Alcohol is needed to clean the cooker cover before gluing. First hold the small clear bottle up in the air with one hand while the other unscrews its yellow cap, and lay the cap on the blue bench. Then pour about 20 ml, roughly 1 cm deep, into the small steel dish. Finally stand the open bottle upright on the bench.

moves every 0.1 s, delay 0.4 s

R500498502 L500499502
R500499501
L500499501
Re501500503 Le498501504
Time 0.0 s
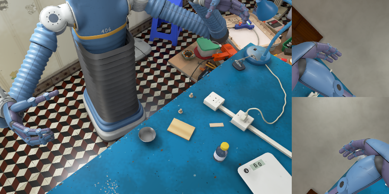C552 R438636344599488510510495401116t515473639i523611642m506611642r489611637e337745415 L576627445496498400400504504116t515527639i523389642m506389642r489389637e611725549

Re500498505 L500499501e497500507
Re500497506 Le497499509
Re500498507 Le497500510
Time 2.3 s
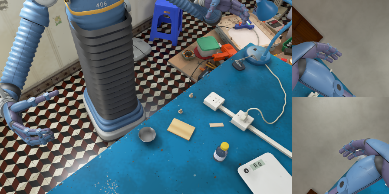C552 R438636344599488510510495401116t515473639i523611642m506611642r489611637e334728437 L576627445496498400400504504116t515527639i523389642m506389642r489389637e601710577

Re501494506 Le495495508
R500498501e502495504 L500499501e496497505
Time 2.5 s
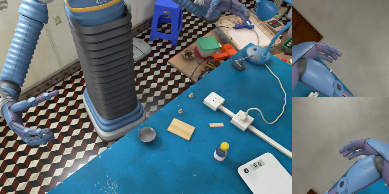C552 R438636344599488510510495401116t515473639i523611642m506611642r489611637e334725439 L576626445496498400400504504116t515527639i523389642m506389642r489389637e600707580

Re502496503 Le497497503
L500497501
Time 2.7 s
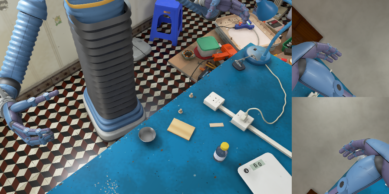C552 R438636344599488510510495401116t515473639i523611642m506611642r489611637e333723441 L576626445496498400400504504116t515527639i523389642m506389642r489389637e598705583

R500497502
hold
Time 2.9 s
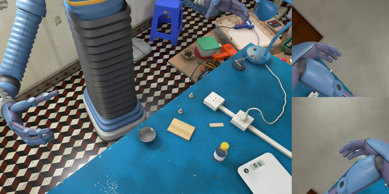C552 R438636344599488510510495401116t515473639i523611642m506611642r489611637e333722443 L576627445496498400400504504116t515527639i523389642m506389642r489389637e598704585

hold
hold
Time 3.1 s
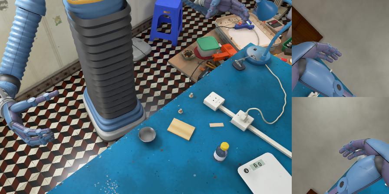C552 R438636344599488510510495401116t515473639i523611642m506611642r489611637e334721443 L576627445496498400400504504116t515527639i523389642m506389642r489389637e597703585

hold
R499497502501500500500t500502501i500498500m500498500r500498500 L499499500t500499501i500502500m500502500r500502500
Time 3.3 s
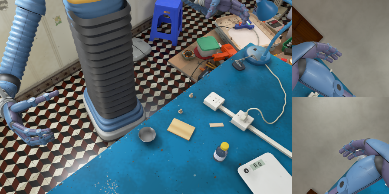C552 R438636344599488510510495401116t515473639i523611642m506611642r489611637e334722443 L576627445496498400400504504116t515527639i523389642m506389642r489389637e597703585

R499498501503499500500t500505502i500495500m500495500r500495500 L499501498t500496502i500505500m500505500r500505500
R500498501506498500500t500508502i500492500m500492500r500492500 L499505495501501500500t500493502i500508500m500508500r500508500
